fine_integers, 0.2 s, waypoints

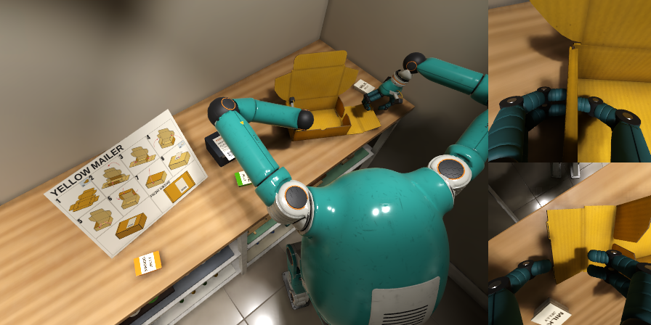R 520 -258 56, 1 29 -96, 3 96 29, 47, tips 0 -33 129, 12 32 131, -12 31 131. L 561 91 20, 67 -2 -74, -3 -100 1, 4, tips 0 11 128, 12 -10 130, -12 -10 129. Base. Camera -214 411 976, 52 -9 -85, -17 -98 0
52001,-25773,5636,436,31014,4602,4742,0,-3303,12933,1152,3168,13073,-1151,3129,13065,56090,9108,2003,29182,-387,11200,406,0,1104,12821,1152,-1003,12957,-1151,-1021,12931,0,0,0

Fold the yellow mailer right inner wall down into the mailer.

51984,-26367,2040,492,31083,4838,4722,0,-3316,12997,1151,3217,13100,-1152,3159,13074,56080,9126,930,29225,-385,11180,0,0,-461,11816,1152,419,12156,-1151,289,12229,2,-5,-2
